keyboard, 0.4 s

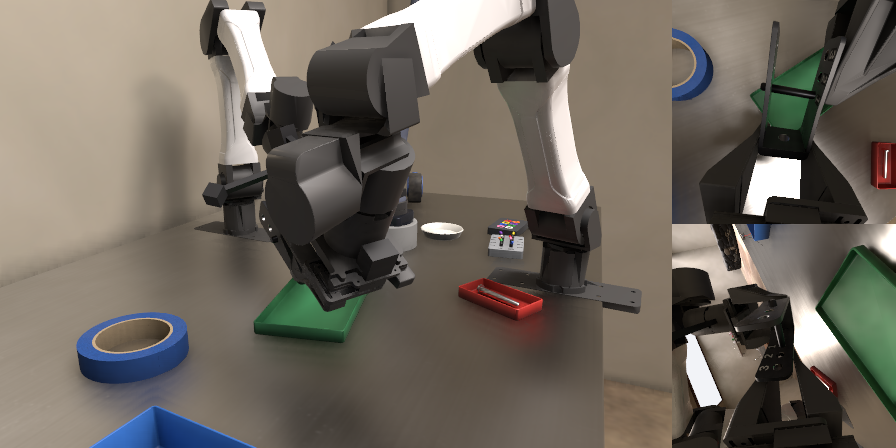R -24 162 600, 50 42 -76, -17 91 39, 21. L -24 193 540, -20 85 48, 86 -7 50, 50. Camera 1135, 0 26 96, 100 1 0

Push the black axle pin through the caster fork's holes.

R> d9 r1 w5 L> x10
